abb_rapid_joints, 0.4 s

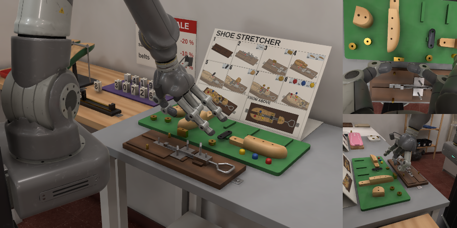R joints -37 11 -20 136 5 16 79, 494 132 77, 33 8 -94, 27 -96 2, 34, tips 0 -30 157, 30 124 157, 0 27 160, -30 123 159. Torso joints 744. Camera -159 -745 547, 53 75 -39, 82 -57 1
MoveAbsJ [-37.3,11.2,-20.4,135.9,5.2,16.0,79.3], vmax, fine, tool0;
g_MoveTo 33.6;
Set_thumb [0.0,-30.1,157.3];
Set_index [30.3,124.5,156.8];
Set_middle [0.0,26.8,159.9];
Set_ring [-30.3,122.9,158.6];
Set_torso [744.2];

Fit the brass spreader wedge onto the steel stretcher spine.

MoveAbsJ [-35.9,12.2,-19.3,135.5,6.8,15.3,78.0], vmax, fine, tool0;
g_MoveTo 34.0;
Set_thumb [0.0,-30.2,157.4];
Set_index [30.3,124.8,156.5];
Set_middle [0.0,27.2,160.1];
Set_ring [-30.3,124.8,156.8];
